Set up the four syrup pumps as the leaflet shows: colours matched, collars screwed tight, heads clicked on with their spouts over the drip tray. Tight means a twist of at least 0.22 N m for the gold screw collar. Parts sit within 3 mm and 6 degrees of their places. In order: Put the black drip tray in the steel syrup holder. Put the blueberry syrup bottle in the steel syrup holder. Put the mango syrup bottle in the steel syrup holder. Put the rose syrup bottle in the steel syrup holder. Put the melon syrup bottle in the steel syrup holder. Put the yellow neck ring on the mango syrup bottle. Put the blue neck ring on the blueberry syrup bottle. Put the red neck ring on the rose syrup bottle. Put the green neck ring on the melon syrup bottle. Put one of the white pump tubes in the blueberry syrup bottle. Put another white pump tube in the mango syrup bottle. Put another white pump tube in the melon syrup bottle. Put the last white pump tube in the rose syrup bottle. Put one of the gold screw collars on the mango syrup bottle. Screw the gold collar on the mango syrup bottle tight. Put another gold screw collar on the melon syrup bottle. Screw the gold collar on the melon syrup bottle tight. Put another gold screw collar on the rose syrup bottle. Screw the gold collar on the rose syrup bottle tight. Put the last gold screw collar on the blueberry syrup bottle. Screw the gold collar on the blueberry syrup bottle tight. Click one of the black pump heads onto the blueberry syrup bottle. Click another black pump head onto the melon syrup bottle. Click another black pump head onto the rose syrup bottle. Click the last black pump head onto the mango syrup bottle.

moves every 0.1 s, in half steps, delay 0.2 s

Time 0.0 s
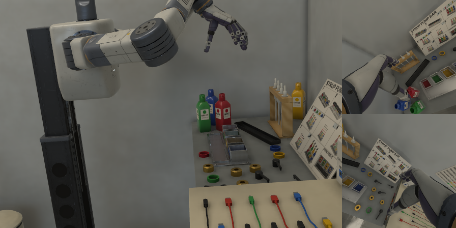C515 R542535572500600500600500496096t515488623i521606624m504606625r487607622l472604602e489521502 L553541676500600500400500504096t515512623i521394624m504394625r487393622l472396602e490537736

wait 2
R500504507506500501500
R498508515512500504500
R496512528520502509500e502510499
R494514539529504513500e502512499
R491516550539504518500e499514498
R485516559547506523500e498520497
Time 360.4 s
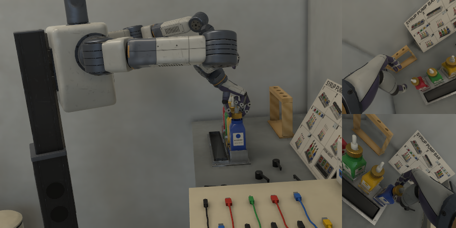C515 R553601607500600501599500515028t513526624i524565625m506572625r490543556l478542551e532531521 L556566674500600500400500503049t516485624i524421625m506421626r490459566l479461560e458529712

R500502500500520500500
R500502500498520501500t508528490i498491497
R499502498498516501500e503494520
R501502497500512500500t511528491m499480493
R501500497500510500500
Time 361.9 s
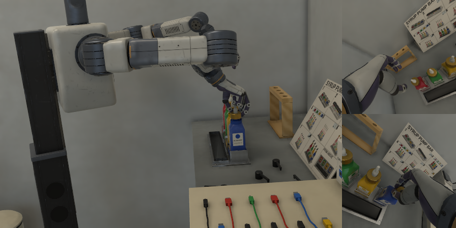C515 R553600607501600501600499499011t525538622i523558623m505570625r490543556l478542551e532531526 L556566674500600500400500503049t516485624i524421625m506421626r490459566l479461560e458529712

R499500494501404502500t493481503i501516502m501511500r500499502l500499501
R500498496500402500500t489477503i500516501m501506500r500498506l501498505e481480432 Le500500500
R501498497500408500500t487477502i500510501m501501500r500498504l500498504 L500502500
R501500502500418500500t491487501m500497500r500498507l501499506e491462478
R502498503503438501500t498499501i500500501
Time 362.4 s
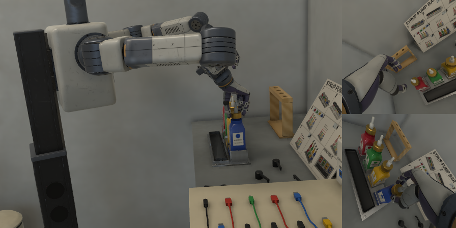C515 R553601606499600500581501559040t521522623i524574625m506580625r490542558l478541552e529528512 L556566674500600500400500503049t516485624i524421625m506421626r490459566l479461560e458529712

R502494503504468500500t501505500r500499505l501500504
Rt502506500r500500502
hold
hold
R500500500500502500500t500511500i500488500m500488500
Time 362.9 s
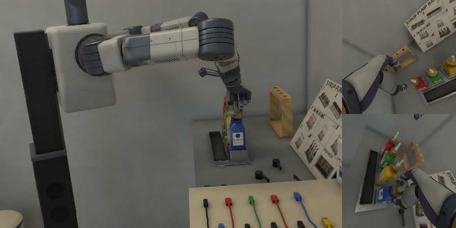C515 R553600606499600501548500588047t515515624i524577626m506578625r490540566l479539559e528523509 L556566674500600500400500503049t516485624i524421625m506421626r490459566l479461560e458529712

Rt500511500
Rt500510500i500494500m500493500
Rt501503499i500497499m500499499
R500502500500504500500t502516496i499492497m500494497r500501498l500500498
R500502500500508500500t503526491i498485495m500487494r500500497
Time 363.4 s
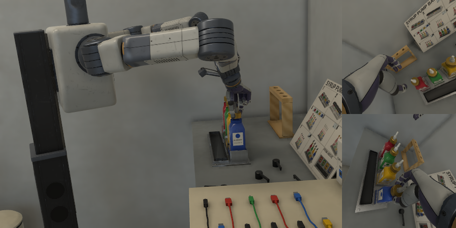C515 R553600607499600501549500587033t515522625i524570626m506571626r490540566l479539559e528523508 L556566674500600500400500503049t516485624i524421625m506421626r490459566l479461560e458529712

R500500500500516500500t503529490i498485495m500485494l501500497
R500500500500524500500t503529490i498483495m500484494r500500497
R500500500500526500500r500500497l501501498
R500498500500526500500l500500498
R499500498500522500500t506529490r500500497l500500498
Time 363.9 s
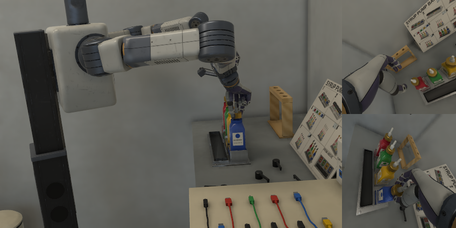C515 R553601607499600501560500580030t513524624i525568625m507570625r490540562l479540556e528524509 L556566674500600500400500503049t516485624i524421625m506421626r490459566l479461560e458529712

R500500500500520500500e503498508
R499500498500516500500t509529490r500501497l500501498
R501500497499510498500
R501500497500508500500t512529490i496485496m498483494l500501498
R501500497500508500500t513529490r500501498
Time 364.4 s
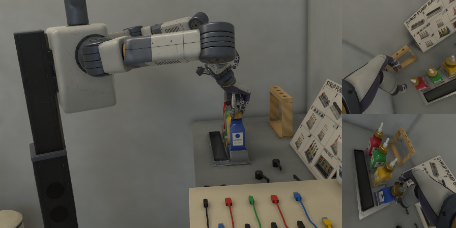C515 R553601607499600501572500569029t509525623i526567625m507571625r490540559l479540553e529525510 L556566674500600500400500503049t516485624i524421625m506421626r490459566l479461560e458530712

R500500500500498500500
Rt514529490i496484495r499501499l500501499
hold
Rt515529490r499502499
hold
